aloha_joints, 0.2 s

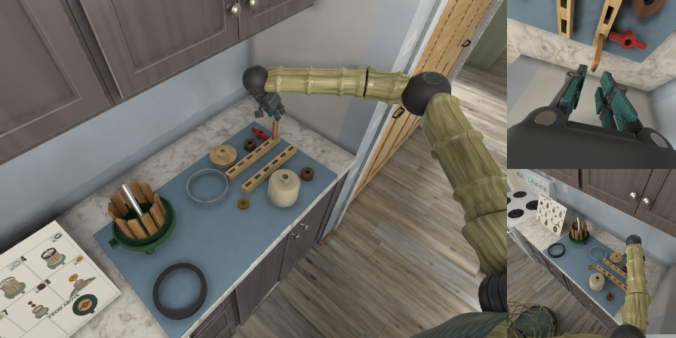R joints 97 50 76 79 70 98 -61, 863 -518 186, -2 -50 -87, 100 -2 -1, 26. Torso joints 758. Base. Camera 336 187 923, 42 -46 -78, -74 -68 0
[1.690, 0.873, 1.334, 1.384, 1.226, 1.711, -1.066, 0.23, 0.758, 0.000, 0.000, 0.000]

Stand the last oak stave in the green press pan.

[1.690, 0.878, 1.339, 1.379, 1.217, 1.715, -1.064, 0.23, 0.755, 0.000, 0.000, -0.001]
